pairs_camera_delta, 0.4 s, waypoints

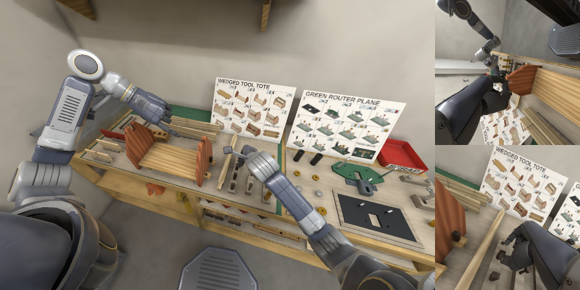R 95 72 638, -26 51 82, 33 -76 57, 11, tips 15 28 124, 15 66 126, 7 43 74, -10 41 66, -21 39 60. L -177 -79 515, 26 16 95, -78 -54 31, 0, tips 33 -78 94, 29 -110 122, 5 -40 64, -9 -37 59, -22 -37 55. Base. Head 9 49. Camera 624, 0 -66 -75

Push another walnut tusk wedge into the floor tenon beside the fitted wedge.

R: position x=+1 y=+19 z=+20 rotation rx=-0.1 ry=+0.1 rz=-0.1 grip=+1 thumb thumb_x=+0 thumb_y=+0 thumb_z=+0 index index_x=+0 index_y=+0 index_z=+0 middle middle_x=+0 middle_y=+0 middle_z=+0 ring ring_x=+0 ring_y=+0 ring_z=+0 little little_x=+0 little_y=+0 little_z=+0 | L: position x=+0 y=+0 z=+0 thumb thumb_x=+0 thumb_y=+0 thumb_z=+0 index index_x=+0 index_y=+0 index_z=-1 middle middle_x=+0 middle_y=+0 middle_z=+0 ring ring_x=+0 ring_y=+0 ring_z=+0 little little_x=+0 little_y=+0 little_z=+0 | base forward=+0 left=+0 turn_left=+0.0
